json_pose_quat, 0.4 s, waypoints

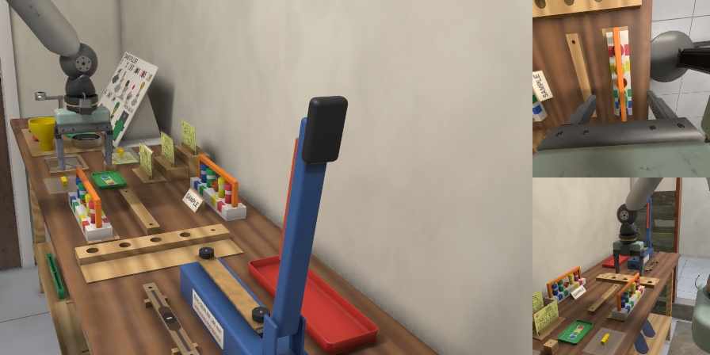R 401 -17 143, 0 0 -100, -100 0 0, 90. Base. Camera 191 -1245 537, 45 83 -33, 88 -47 5
{"arm": {"position": [0.401, -0.017, 0.143], "rotation": [0.001, -0.707, 0.708, -0.002], "gripper": 0.090}, "base": [0.000, 0.000, 0.000]}

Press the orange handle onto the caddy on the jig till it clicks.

{"arm": {"position": [0.400, -0.016, 0.181], "rotation": [0.000, -0.707, 0.708, -0.001]}}
